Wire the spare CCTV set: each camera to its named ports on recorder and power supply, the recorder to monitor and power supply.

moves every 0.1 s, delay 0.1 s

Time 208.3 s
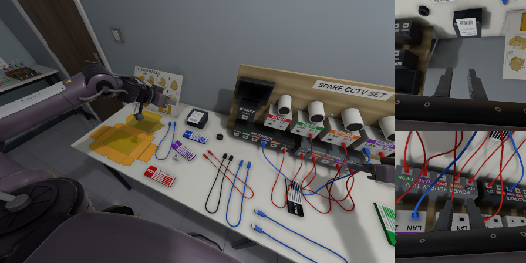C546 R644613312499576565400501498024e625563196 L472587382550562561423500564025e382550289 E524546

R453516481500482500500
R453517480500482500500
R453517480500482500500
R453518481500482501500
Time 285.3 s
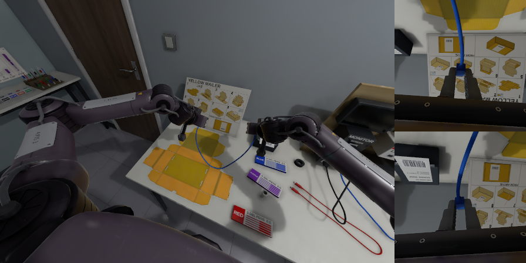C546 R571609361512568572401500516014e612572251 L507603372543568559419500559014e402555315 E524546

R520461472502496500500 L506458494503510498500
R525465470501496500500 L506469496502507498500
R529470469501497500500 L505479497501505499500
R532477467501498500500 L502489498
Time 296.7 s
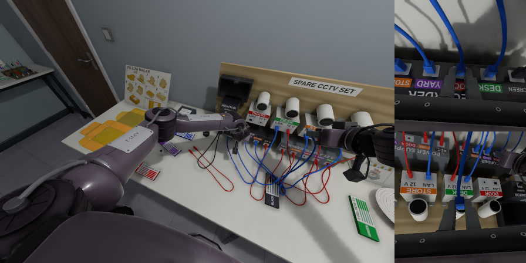C546 R600586329506564576400500507014e626562212 L561648382526577558410499543026e470571326 E524546

L498498497
L497491495
L495483493
L492473489
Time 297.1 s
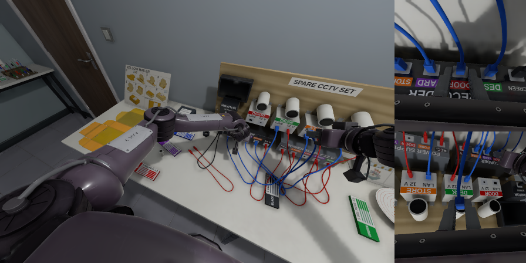C546 R600585329506564576400500507014e626561212 L561646381527577558410499543028e469571327 E524546

L490463485501501500500e487486506
L487457482501501499500e483483507
L482455481501501499500e480484506
L474457484502502499500e473485505
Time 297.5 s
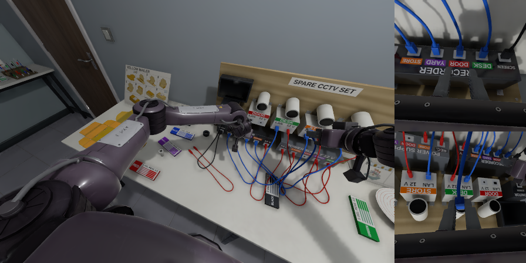C546 R600585329506564576400500507014e626561212 L556629374528576558410500544028e459563330 E524546

L467461489502503499500
L460467496501504499500
R497499500 L455471500501505499500
R492504503500502500500 L452474503502504499500
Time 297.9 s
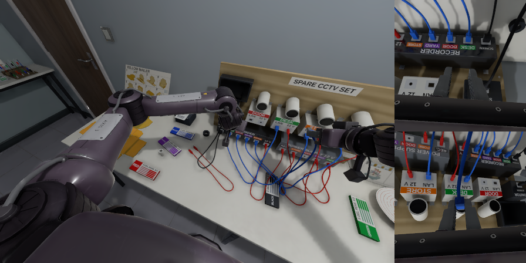C546 R600585329506564576400500507014e626561212 L541613370533574559413500549028e440558331 E524546

R485509508499503500500 L451477504502504499500
R476515514499505500500 L451480506502504499500e447492484
R469520520499507500500 L451482507503504498500e446492478
R464524523499508500500 L450483508503504498500
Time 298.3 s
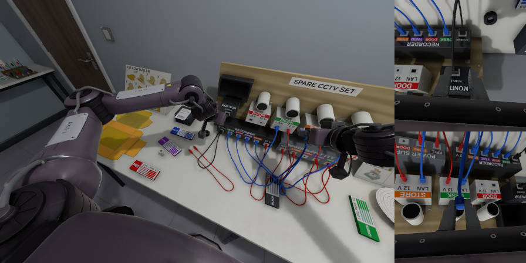C546 R594589333509565575401500512014e626564220 L523604372537571559416499554028e422555327 E524546

R462524526499509500500 L450483508502503498500
R463523528499509500500 L451483508502503498500
R465522530499508500500 L451483508503503498500
R471521534497508501500 L451484508503503498500
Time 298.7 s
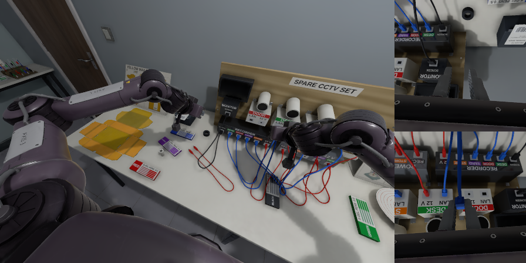C546 R579600345519566572403500525014e618571243 L501597376543568560419500558028e400553312 E524546

R477520538495508502500e462499547 L452485508503503498500
R484518539494508502500 L456486508503503498500
R490515537493507503500 L461487506502503498500
R496512527494505503500 L471490504502502498500
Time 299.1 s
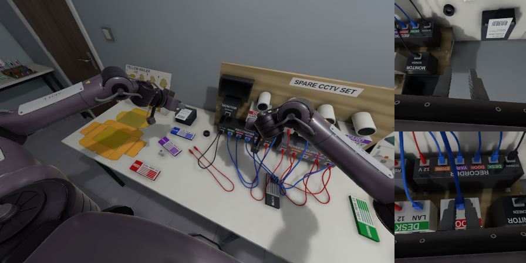C546 R568610362526572565407500537014e602571263 L480590380548564561421500562028e386552295 E524546

R499506517497503502500 L481493502
R501502507 L492495499
R502500501500500501500 L499497498
hold
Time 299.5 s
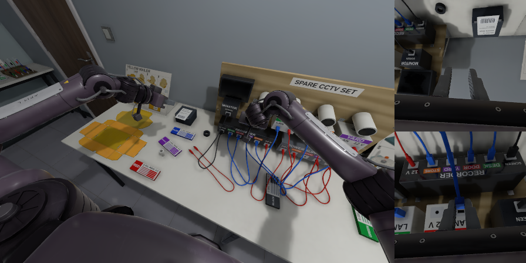C546 R567614371527576559409500542014e594570270 L470587382550562561423500563028e382551287 E524546

hold
hold
hold
L501499498
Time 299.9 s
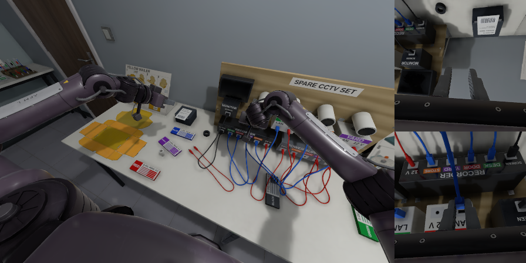C546 R567614372527577558409500542014e594570271 L470587382550562561423500563028e382551287 E524546

L502499498
hold
L501499498
hold
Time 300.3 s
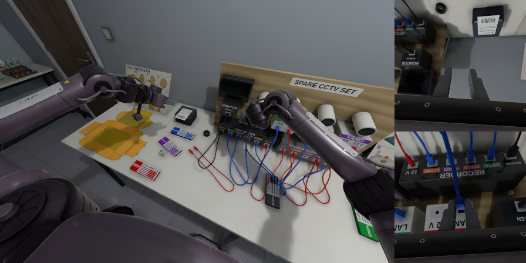C546 R567614372527577559409500542014e594570270 L471587382550562561423500563028e382551288 E524546

hold
R501499500
R503499503
R503499504
R503499505
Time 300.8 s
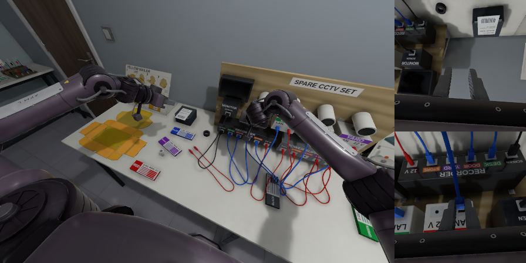C546 R568614373527577558409500542014e593570271 L471587382550562561423500563028e382551288 E524546

R503499506
R504499506
R505499507501500500500
R506498509
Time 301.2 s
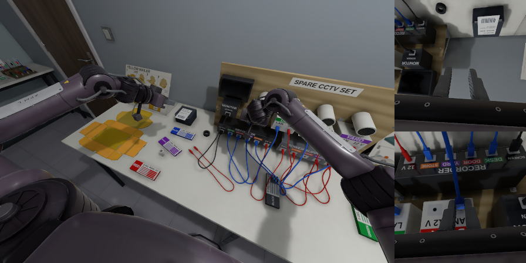C546 R569614377527576559409500542014e592569272 L471587382550562561423500563028e382551288 E524546

R505498509502501499500
R506497510503501499500
R506497509504500499500
R506496509
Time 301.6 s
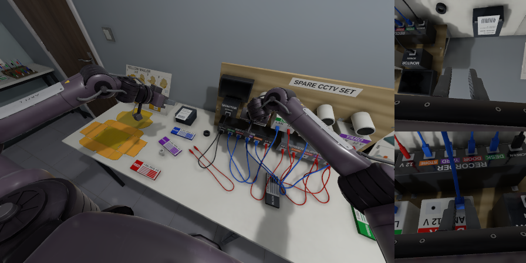C546 R570614379527576559409500542014e592568274 L471587382550562561423500563028e383551289 E524546

hold
hold
R503498504502500500500
R501499499500500500514
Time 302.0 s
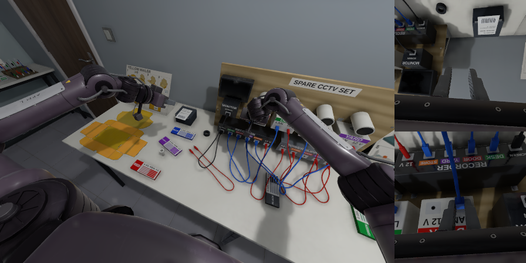C546 R570614379527577558409500542014e591568274 L471587383550562561423500563028e383551290 E524546

R500499498
hold
hold
hold
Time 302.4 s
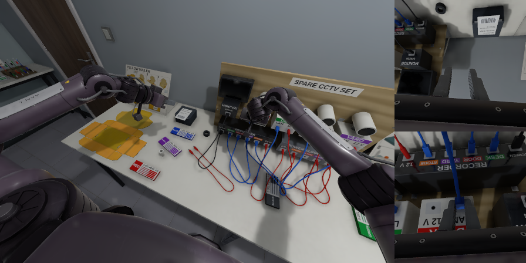C546 R570614377527577558409501542015e591568273 L471588382550562561423500563028e382551288 E524546

hold
R501498497
R500492494
R498486489500499500500
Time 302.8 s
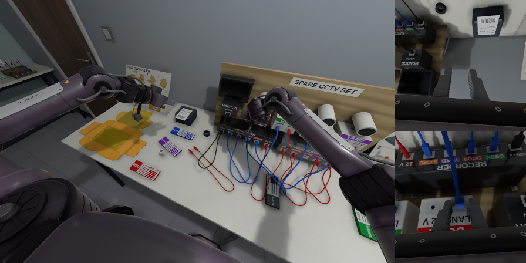C546 R570613377527576558409501542028e592568272 L471587382550562561423500563028e382551287 E524546

R496483480500497501500e507495496
R494484471499496501500
R489490461498496501500e513499491
R483497455496496502490e514479493
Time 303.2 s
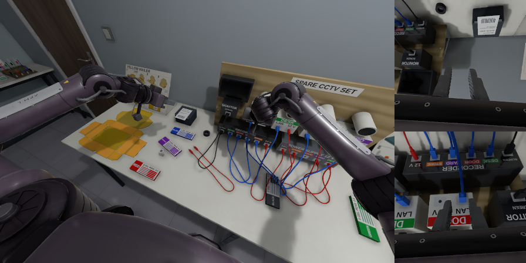C546 R567607367524577559407500538028e596567270 L471587382550562561423500563028e382551287 E524546

R478508455492498503500e512460498
R476518457489501504500e502459503
R479531464489501504500e497473503
R483540471490498503500e497485503
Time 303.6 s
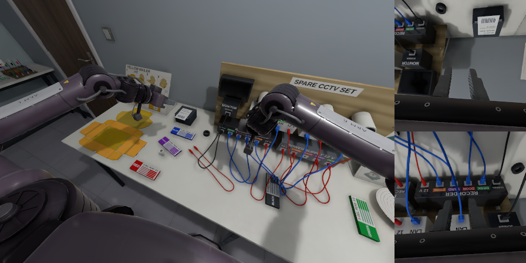C546 R556614348519585548407500536018e600553269 L471587382550562561423500563028e382551288 E524546

R487544473491496503500e498492501
R491543470492496503500e502503498 Le501501502
R493537465492496503500e506514495
R493533460493497503500e508516493
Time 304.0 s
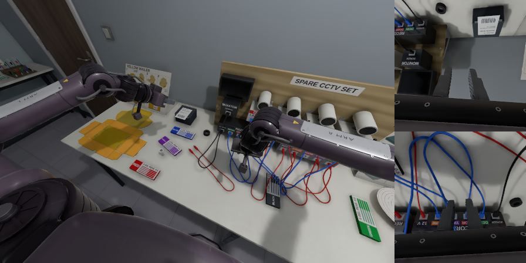C546 R551631337513591539405500531018e601551268 L471587382550562561423500563028e382552288 E524546

R492533458492498503500e506517494
R489531460491499503500e503516497
R487529464492499503500
R487527468493500502500
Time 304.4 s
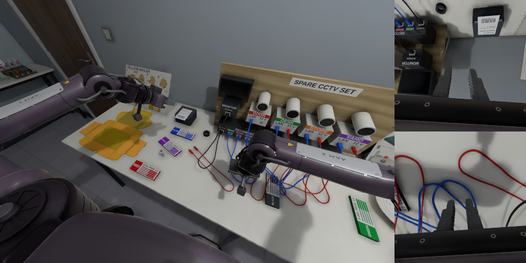C546 R546647318507596527404500528018e603560265 L471587382550562561423500563028e382551288 E524546

R491520476494500501500
R494512484496500501500
R497505492498500501500
hold
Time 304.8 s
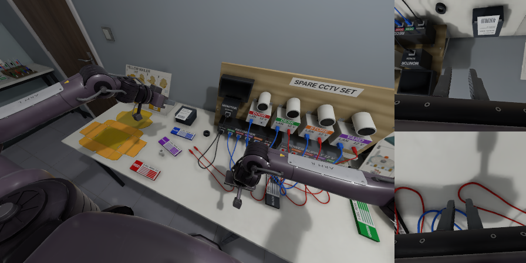C546 R543654310506598520404500528018e602564266 L471587382550562561423500563028e382551288 E524546

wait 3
R501499499
R502500500
hold
hold
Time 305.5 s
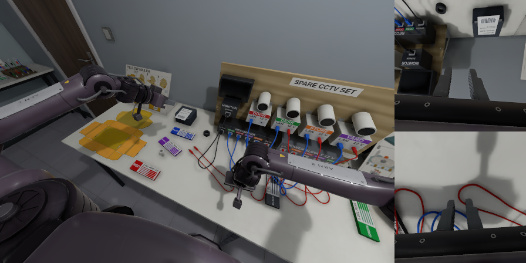C546 R543654311506598520404500528018e602565265 L471587382550562561423500563028e382551288 E524546

R500499498
hold
R501501500500501500500
R502504501500503500500
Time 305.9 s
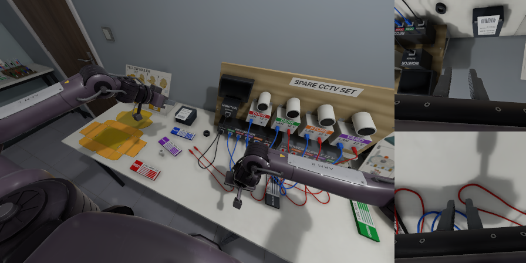C546 R543654311506598520404500529018e602565266 L471587382550562561423500563028e382551288 E524546

R502507503500506500500
R503510504500508500500
R503511504500508500500
R502512502500505500500
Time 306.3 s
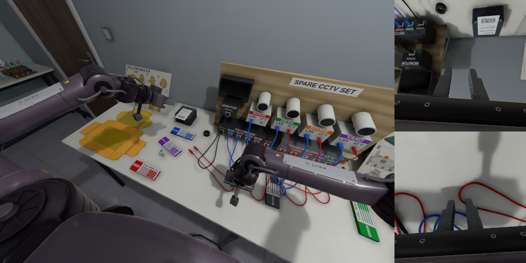C546 R544658313508598519407500537018e601567266 L471587382550562561423500563028e382551288 E524546

R502511500500503500500
R502510499
R500507499
R500503499
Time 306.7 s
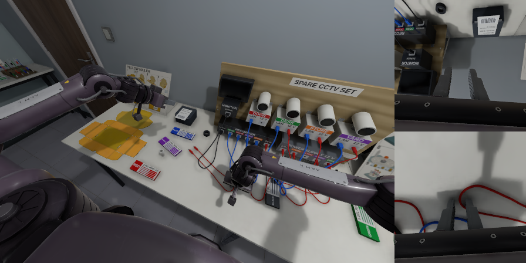C546 R545663313509598518409500541018e600570266 L471587382550562561423500563028e382551288 E524546

Re500498501
hold
R500499499501500500482
hold
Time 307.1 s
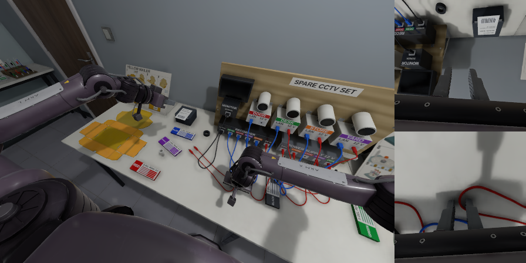C546 R545663313509598519409500541018e599570267 L471587382550562561423500563028e382551288 E524546

hold
hold
hold
hold
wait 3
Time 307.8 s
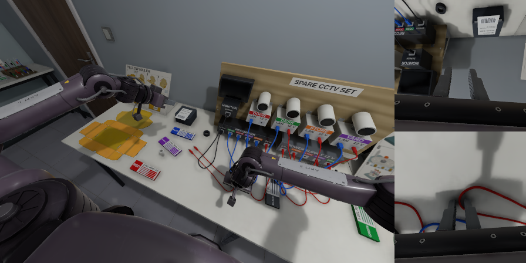C546 R545663313509598519409500541003e599570267 L471587382550562561423500563028e382551288 E524546

hold
hold
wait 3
R503495493500499500500
R505490485500497500500
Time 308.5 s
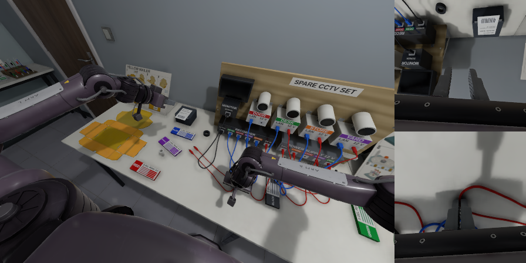C546 R545663312509598519409500541002e600569266 L471587382550562561423500563028e382551288 E524546

R509491473500494500500
R513494462500492500500
R517497455500491500500e527493473
R520498453499491500500
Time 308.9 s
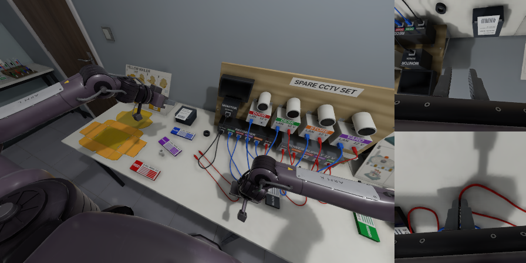C546 R550660297506598520405500530002e610567256 L471587382550562561423500563028e382551288 E524546

R525499456500492500500
R530500459500492500500
R535500463500493500500
R540500466500495500500e524487436
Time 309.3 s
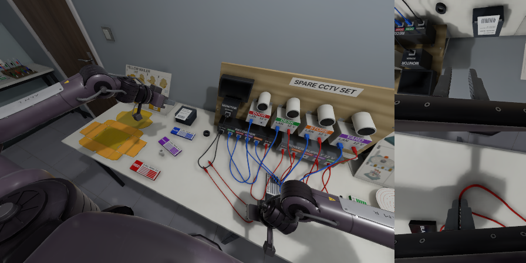C546 R563659279504598521402500518002e623564234 L471587382550562561423500563028e382551288 E524546

R543500470499496500500e518485434
R544500473499496500500e509488432
R546501475500497500500e502489432
R547501476500497500500
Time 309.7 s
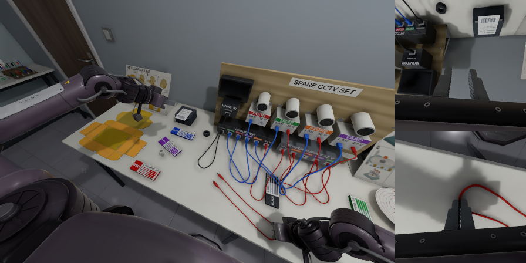C546 R582660267502598520401500513002e627558204 L470588382550562561423500563028e382551288 E524546

R547500478500497500500
R546501479
R543504479500498499500
R538505481500498499500
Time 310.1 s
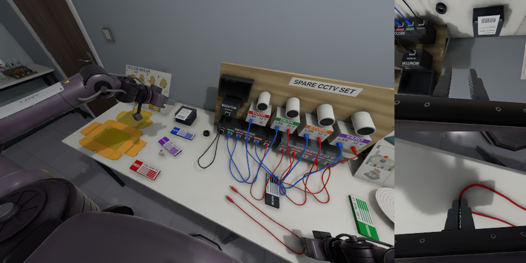C546 R600660259502598520400500510002e623555186 L471587382550562561423500563028e382551289 E524546

R528506487500498500500
R516507492500499500519
R507505496
hold
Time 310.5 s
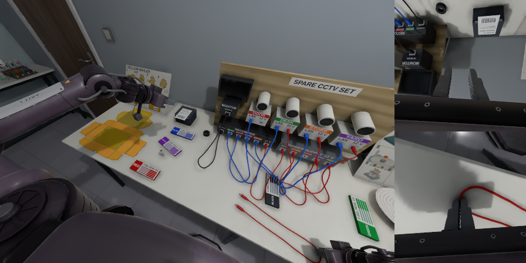C546 R610663254501598520400500508003e620554178 L471587382550562561423500563028e382551289 E524546

hold
hold
hold
R499498500
R497492500
